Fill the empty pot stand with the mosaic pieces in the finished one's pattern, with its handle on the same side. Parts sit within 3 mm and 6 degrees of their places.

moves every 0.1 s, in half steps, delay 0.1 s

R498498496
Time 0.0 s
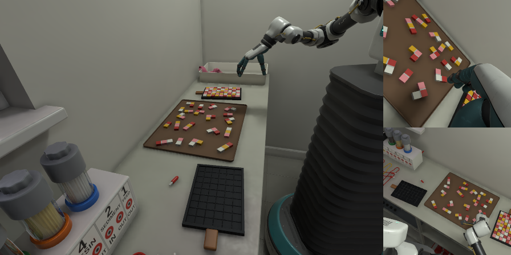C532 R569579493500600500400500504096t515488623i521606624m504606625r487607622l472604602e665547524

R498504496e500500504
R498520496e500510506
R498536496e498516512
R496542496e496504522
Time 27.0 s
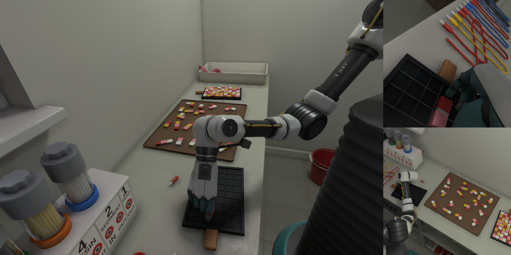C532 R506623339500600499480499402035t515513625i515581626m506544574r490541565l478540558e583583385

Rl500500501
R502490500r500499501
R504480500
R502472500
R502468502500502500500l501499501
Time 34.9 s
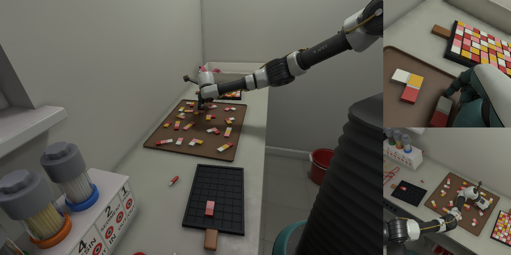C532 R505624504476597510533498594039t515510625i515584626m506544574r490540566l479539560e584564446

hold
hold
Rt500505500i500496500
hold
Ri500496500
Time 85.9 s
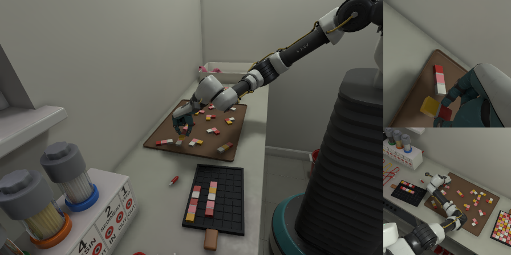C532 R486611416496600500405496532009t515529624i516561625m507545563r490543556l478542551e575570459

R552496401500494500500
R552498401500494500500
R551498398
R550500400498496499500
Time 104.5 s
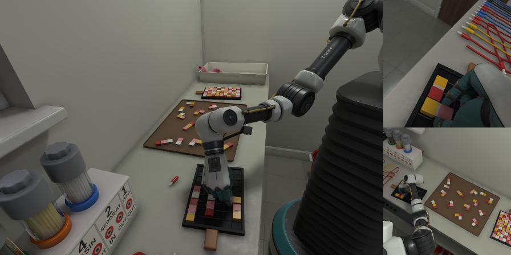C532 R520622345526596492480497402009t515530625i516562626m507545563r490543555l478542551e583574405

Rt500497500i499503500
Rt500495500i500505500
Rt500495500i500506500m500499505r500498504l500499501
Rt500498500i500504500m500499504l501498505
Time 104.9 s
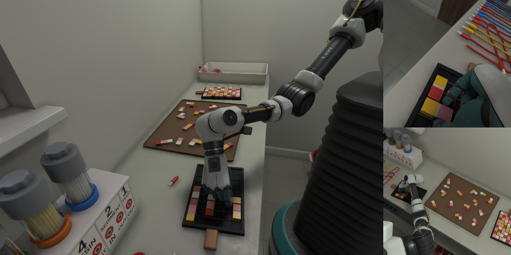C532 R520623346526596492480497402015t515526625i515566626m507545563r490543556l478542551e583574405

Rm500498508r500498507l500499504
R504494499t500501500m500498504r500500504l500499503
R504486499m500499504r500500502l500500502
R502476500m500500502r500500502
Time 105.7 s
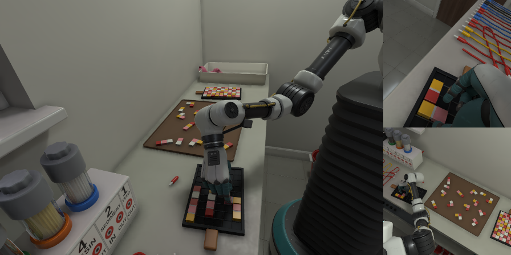C532 R520617347526596492478498402019t515523625i515571626m507542572r490541564l478540558e583574406

R478488576503518509500m500501502l501500501
R471486595502524510500i500503499r500499501
R469486605502526510500
R469484606505528509500
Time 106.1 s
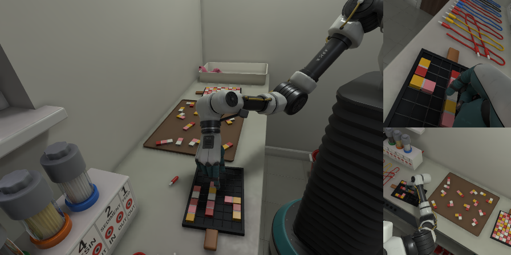C532 R514615363519598490466497406038t515510625i515584625m507543574r490540566l479540559e584579418

R471486605505528509500
R471486605505528509500
R473488605507526509500
R473486607507528509500
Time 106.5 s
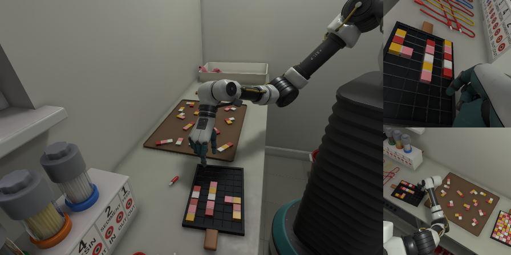C532 R507613384511599491448498414039t515510625i515584625m507544575r490540566l479540559e585581437

R475488605507528509500
R477490608507528509500
R479492606507528509500
R479492606509528507500
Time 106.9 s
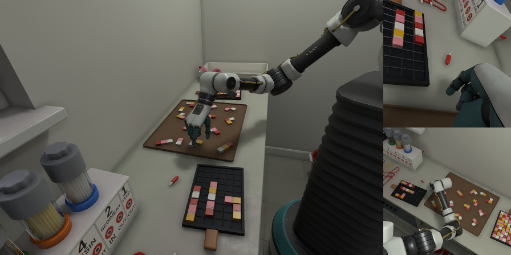C532 R502611406503600494433498426039t515510625i515584625m507544575r490540566l479540559e587577457

R479492606509528507500
R481494606509528507500
R481496608509528507500
R483496609511528506500
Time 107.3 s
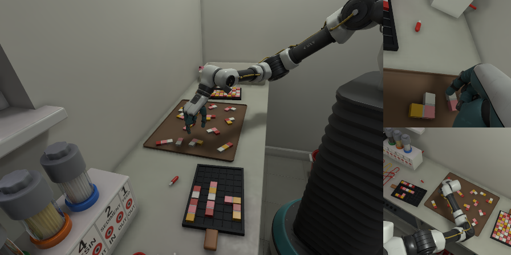C532 R497611428498600500420498440039t515510625i515584625m507544575r490540566l479540559e590568475

R483498609511530506500
R485500607511530506500
R487500609511530506500
R489502610511530506500
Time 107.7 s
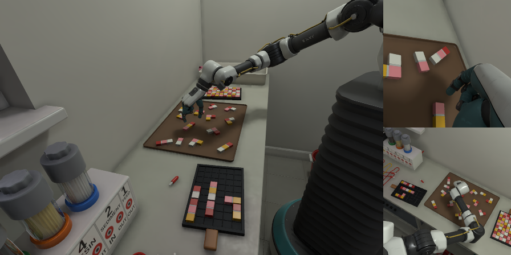C532 R493611450495600508409498458039t515510625i515584625m507544575r490540566l479540559e592557487

R489504608512530504500
R491504608512530504500
R491504606512528502500
R493506608514530502500
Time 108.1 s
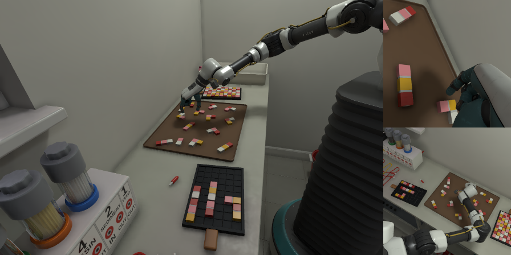C532 R491612473494599516403498477039t515510625i515584625m507544575r490540566l479540559e592546494

R495506609514530502500
R499508609512530502500
R499508607512530500500
R500510603512530500500
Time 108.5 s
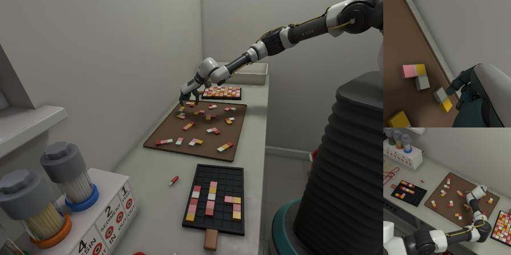C532 R489614495498597525400498497039t515510625i515584625m507544575r490540566l479540559e592545495

R500508589512526500500
R503506571510520500500
R503502547506514499500
R504500529504508499500
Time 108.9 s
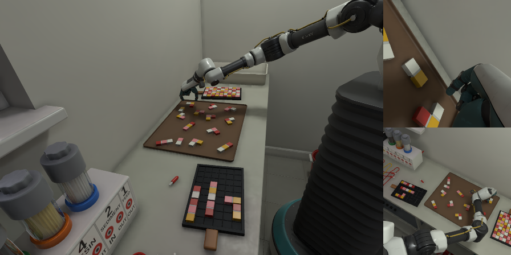C532 R489616513503595531401499514039t515510625i515584625m507544575r490540566l479540559e591551491

R504498511
R504496503502502500500
hold
hold
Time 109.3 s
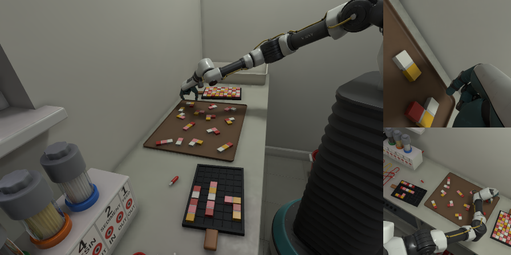C532 R489617516505595532401499517039t515510625i515584625m507544575r490540566l479540559e590553489

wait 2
R505494497
hold
R505494497
hold
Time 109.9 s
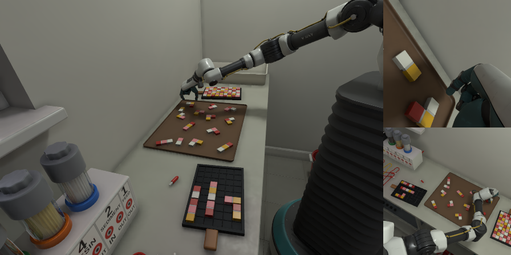C532 R489617515504595532401499517039t515510625i515584625m507544575r490540566l479540559e590552489

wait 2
R503504496
R503514494
R503520494500500502500
R505518497
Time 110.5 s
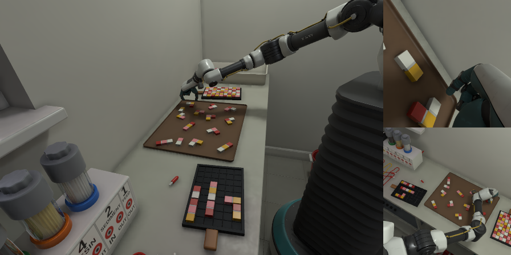C532 R489618515504595532401499517039t515510625i515584625m507544575r490540566l479540559e590554488

R505516497
R504512499
R502506498
R502504498
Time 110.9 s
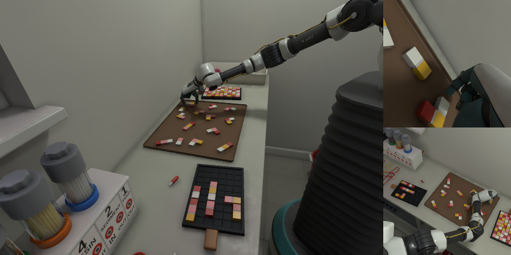C532 R489623515504595532401498517039t515510625i515584625m507544575r490540566l479540559e590557486

hold
hold
hold
Rt500505500i500494501
hold
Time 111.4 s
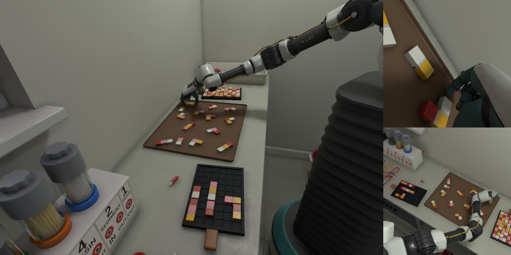C532 R489624515504595532401498517039t515510625i515584625m507544575r490540566l479540559e590558484

Rt500505500i500495500
Rt500504500i500494500
Ri500494500
Rt500504500i500494500
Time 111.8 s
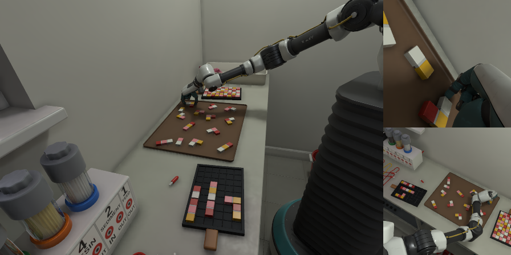C532 R489624515504595532401498517030t515515625i515577626m507544575r490540566l479540559e590558484

Rt500501499i500497499
Rt501506499i501494499m500500498r500500498l500500499
Rt501511498i501490498m500500497r500500497l500500497
Rt501512498i501489498m500500497r500500497
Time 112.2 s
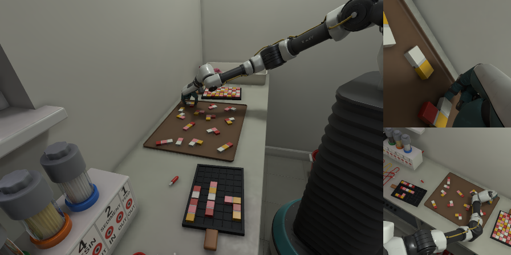C532 R489624515504595532401498517028t515515624i515574625m507544574r490540566l479540559e590558485

R503488496t500513499i501488498m500500497r500500497l501500498
R503478496m500500497r500500497l501501498
R505468497m500500497r500500497l501501498
R505462493t501512498m500500497r500500497l500500498
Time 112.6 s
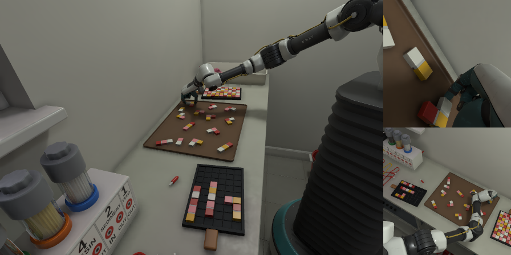C532 R489622515504595532401498517027t515517625i515574625m507544570r490540562l479540556e590557486

R508462477m500500497r500500497l500500498
R513470457500502500500
R518476434500504500500m500500497r500501498l500501498
R524476415
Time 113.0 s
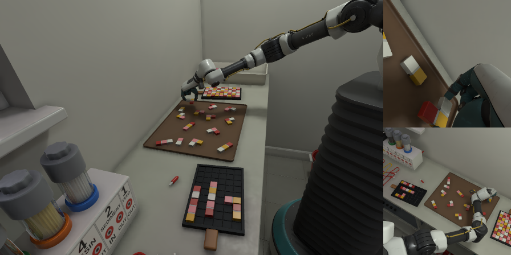C532 R490616511504595532402498517027t515517624i515574626m507544566r491540559l479540553e592551491

R526476399500504500500
R527478393500504500500m500501498r499501499l500501499
R527482391498506500500
R525482393
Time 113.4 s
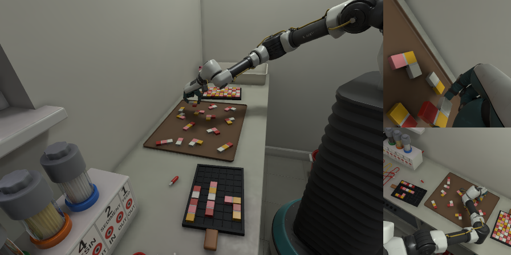C532 R495613492504594533402497520027t515517624i515574626m507544564r490541557l478541552e594550493

R525484393498504498500r500502499
R525486393500504498500
R527488391500504500500
R527490393500504500500
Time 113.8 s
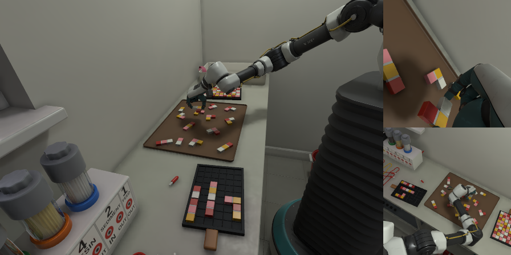C532 R500610471506595532403498523027t515517624i515574626m507545563r490543556l478542551e595564484

R527494391500504500500
R525496391500504500500
R525498393500504500500
R525500391498506500500
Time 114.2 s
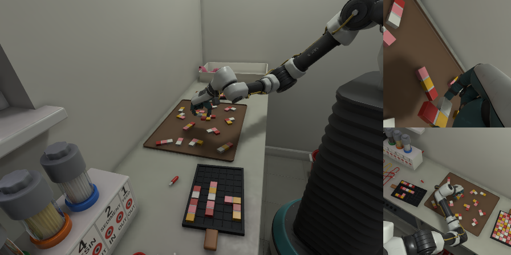C532 R505609449506595531403498526027t515517624i515574626m507545563r490543556l478542551e596580463

R525502391
R527504393500504500500
R527506393500504500500
R527508393500504500500
